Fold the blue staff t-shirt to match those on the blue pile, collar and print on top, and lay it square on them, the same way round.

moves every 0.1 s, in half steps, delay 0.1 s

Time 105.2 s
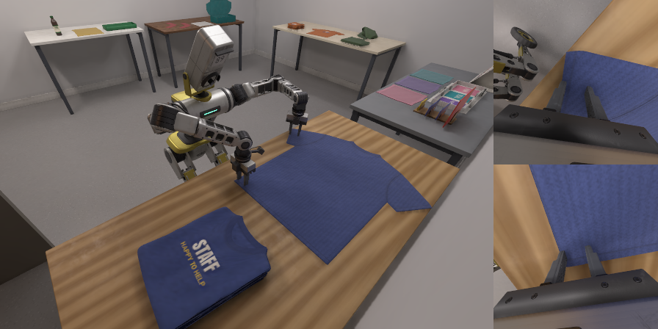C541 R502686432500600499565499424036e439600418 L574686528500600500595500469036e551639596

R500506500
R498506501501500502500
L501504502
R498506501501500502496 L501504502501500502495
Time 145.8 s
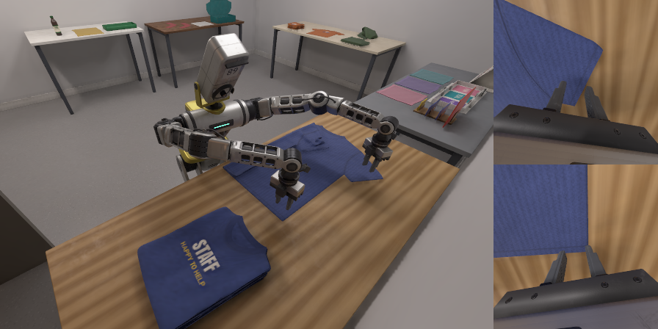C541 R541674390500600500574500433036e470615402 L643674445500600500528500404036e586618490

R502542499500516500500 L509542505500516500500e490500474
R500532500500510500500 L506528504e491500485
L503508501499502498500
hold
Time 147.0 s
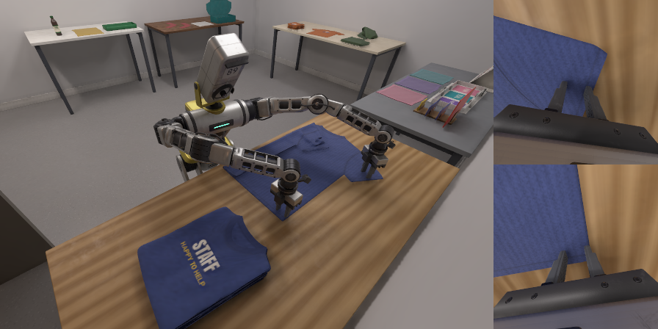C541 R541684389500600500566500425033e471619402 L644685447500600499518499402033e585618486

R500500500
hold
hold
R500506500
R500512500
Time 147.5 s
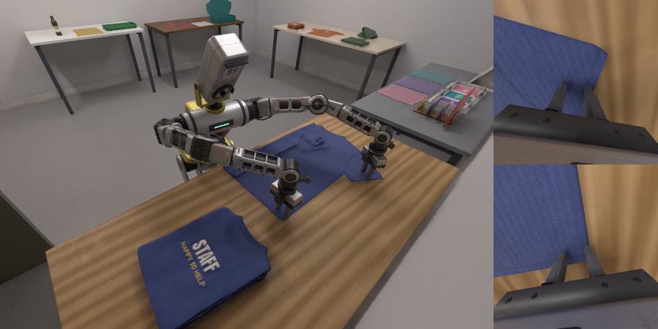C541 R541684390500600500566500425033e471619402 L644686447500600499518499402033e585618486

hold
hold
hold
Le496496491
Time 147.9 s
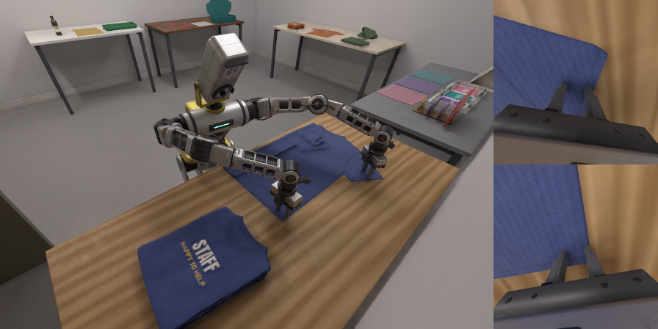C541 R541686390500600500566500425033e471619402 L644686447500600499518499402033e585618486

hold
hold
hold
hold
hold
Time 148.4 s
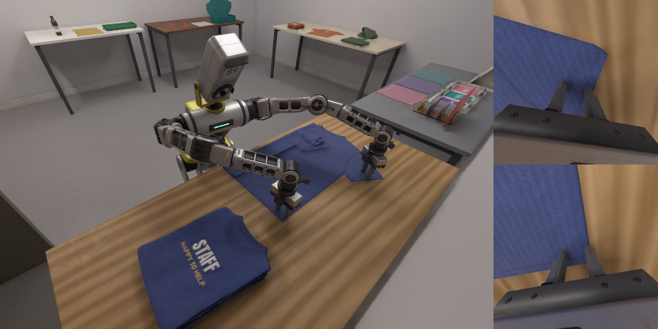C541 R541686390500600500566500425033e471619402 L644686446500600499517499402033e584618485

Le494496487
hold
hold
hold
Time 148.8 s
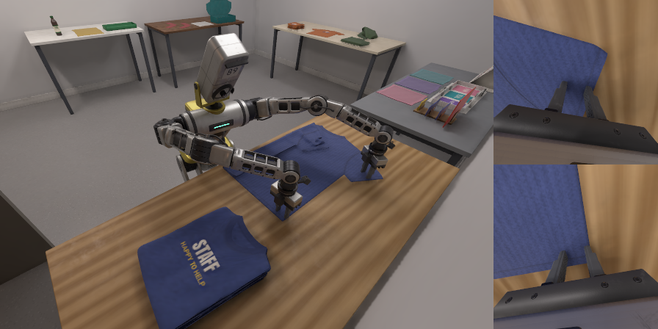C541 R541686389500600500566500425033e471619402 L644686446500600499517499402033e583617484

hold
hold
Re501504502 Le499506498
hold
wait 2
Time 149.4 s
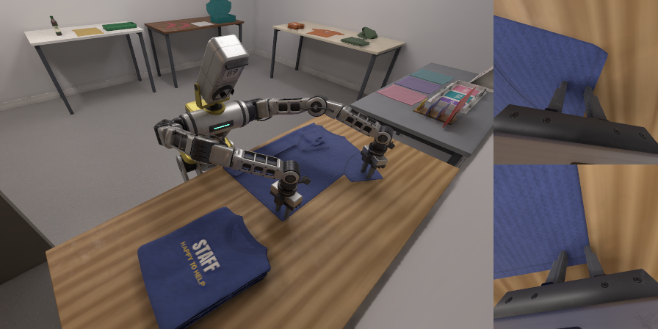C541 R541686389500600500566500425033e471620402 L644686447500600499518499402033e583618484

hold
Re500506500 Le500508500
hold
hold
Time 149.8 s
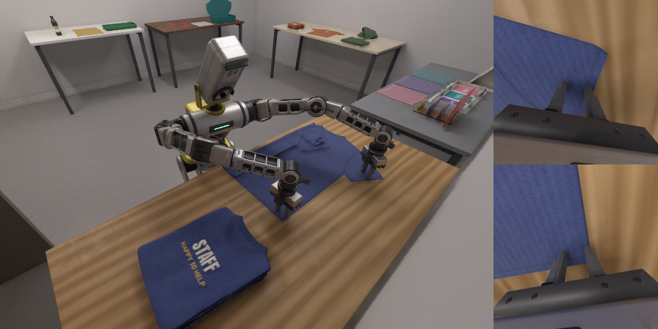C541 R541686390500600500566500425033e471620402 L644686447500600499517499402033e583619484

hold
Re500504500 Le500506500
hold
hold
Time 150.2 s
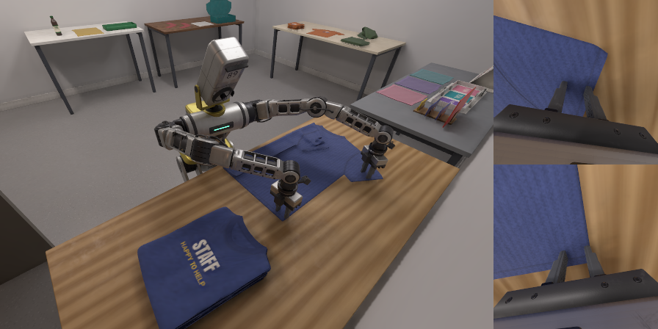C541 R541686390500600500566500425033e471621402 L644686447500600499517499402033e583619484

Re500504500 L500498500e499506498
Le500506500
hold
hold
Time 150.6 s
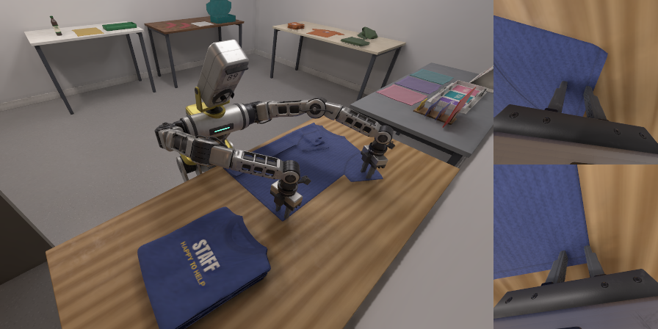C541 R541686389500600500566500425033e471622403 L644686447500600499517499402033e583621484

Re500506500 Le499508498
hold
hold
hold
